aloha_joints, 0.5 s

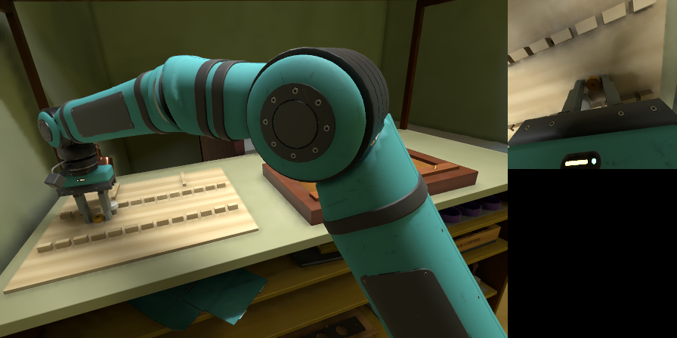R joints -56 25 74 0 80 46, 539 699 24, 0 0 -100, -17 99 0, 34. Base. Camera -43 322 346, 93 -2 -37, -4 -100 -7
[-0.972, 0.440, 1.297, -0.005, 1.401, 0.807, 0.31, 0.000, 0.000, 0.000]

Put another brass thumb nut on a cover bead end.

[-0.970, 0.439, 1.300, 0.000, 1.397, 0.805, 0.00, 0.000, 0.000, 0.000]
